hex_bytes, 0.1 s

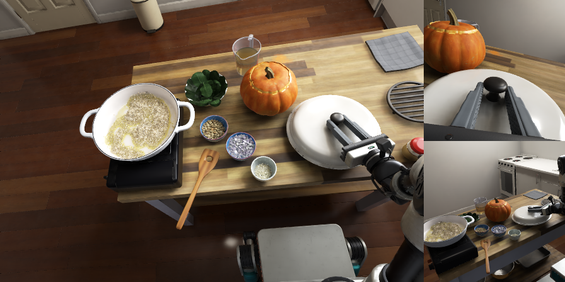R 319 734 418, -27 32 91, 96 0 29, 39. Camera 819, -12 88 45, 99 13 0

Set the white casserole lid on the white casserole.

89A8017D07FE80C805C40
